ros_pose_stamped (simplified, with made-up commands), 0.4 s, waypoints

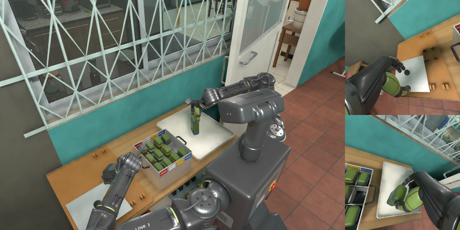R 438 -230 265, 4 8 -100, 86 -51 0, 33, tips 16 14 124, 15 79 125, 6 45 63, -10 42 56, -22 42 51. L 432 282 218, 1 0 -100, -96 -28 -1, 50, tips 15 -14 124, 24 -79 125, 7 -79 125, -10 -40 66, -22 -39 60. Base. Camera -184 574 1089, 55 -56 -62, -72 -70 -1
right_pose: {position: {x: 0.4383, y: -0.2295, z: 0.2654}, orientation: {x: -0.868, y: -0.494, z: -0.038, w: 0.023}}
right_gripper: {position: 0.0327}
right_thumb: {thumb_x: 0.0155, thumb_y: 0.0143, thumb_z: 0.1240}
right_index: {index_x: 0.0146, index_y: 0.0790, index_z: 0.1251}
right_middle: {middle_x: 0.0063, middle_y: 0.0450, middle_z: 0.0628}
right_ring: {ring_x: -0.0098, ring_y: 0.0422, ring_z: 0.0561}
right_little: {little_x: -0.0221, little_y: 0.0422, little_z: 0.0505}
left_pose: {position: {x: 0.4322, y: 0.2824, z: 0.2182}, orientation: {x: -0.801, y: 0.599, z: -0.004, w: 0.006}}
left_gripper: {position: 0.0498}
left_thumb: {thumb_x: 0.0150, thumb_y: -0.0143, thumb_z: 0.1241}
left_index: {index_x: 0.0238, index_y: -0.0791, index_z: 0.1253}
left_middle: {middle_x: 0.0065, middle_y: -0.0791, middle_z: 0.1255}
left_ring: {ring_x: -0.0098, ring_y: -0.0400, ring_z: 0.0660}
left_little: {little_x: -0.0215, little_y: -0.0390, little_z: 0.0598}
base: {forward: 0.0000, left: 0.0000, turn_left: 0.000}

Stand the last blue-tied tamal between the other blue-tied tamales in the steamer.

right_pose: {position: {x: 0.4738, y: -0.1085, z: 0.2644}, orientation: {x: -0.746, y: -0.664, z: -0.033, w: 0.028}}
right_gripper: {position: 0.0177}
right_thumb: {thumb_x: 0.0145, thumb_y: 0.0223, thumb_z: 0.1230}
right_index: {index_x: 0.0154, index_y: 0.0701, index_z: 0.1242}
right_middle: {middle_x: 0.0064, middle_y: 0.0450, middle_z: 0.0627}
right_ring: {ring_x: -0.0099, ring_y: 0.0424, ring_z: 0.0560}
right_little: {little_x: -0.0217, little_y: 0.0422, little_z: 0.0504}
left_pose: {position: {x: 0.4322, y: 0.2828, z: 0.2180}, orientation: {x: -0.801, y: 0.599, z: -0.005, w: 0.006}}
left_gripper: {position: 0.0495}
left_thumb: {thumb_x: 0.0151, thumb_y: -0.0141, thumb_z: 0.1239}
left_index: {index_x: 0.0238, index_y: -0.0793, index_z: 0.1254}
left_middle: {middle_x: 0.0065, middle_y: -0.0792, middle_z: 0.1254}
left_ring: {ring_x: -0.0098, ring_y: -0.0399, ring_z: 0.0659}
left_little: {little_x: -0.0208, little_y: -0.0390, little_z: 0.0592}
base: {forward: 0.0000, left: 0.0001, turn_left: 0.000}
